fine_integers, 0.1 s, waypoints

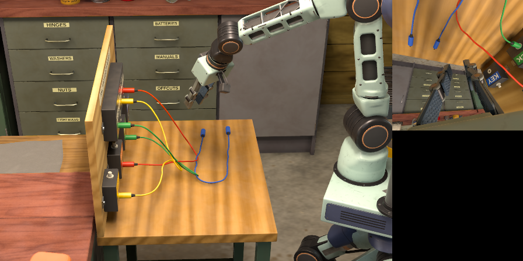R 531 12 166, 45 -23 -86, 47 88 1, 30. Base. Camera -93 1516 1043, 33 -79 -52, -92 -38 0
53125,1187,16573,6323,25411,-1631,2951,0,0,0

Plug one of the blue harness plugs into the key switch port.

51595,-2372,8422,13297,23089,-3416,2951,-6,7,1
